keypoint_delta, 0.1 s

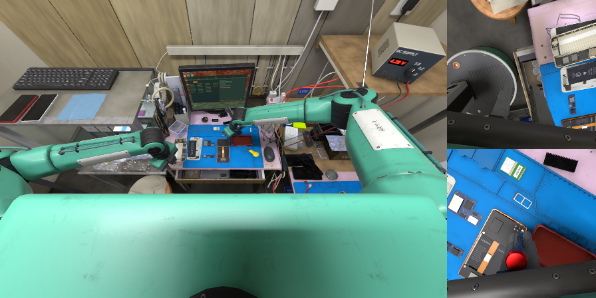R 35 699 488, -19 96 22, 77 1 64, 6. L -237 630 273, 0 100 0, 41 0 91, 26. Base. Head 0 60. Camera 765, 0 87 50, 100 0 0

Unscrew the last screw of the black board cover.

R499501501507501502498501494 L500500500 B500500500
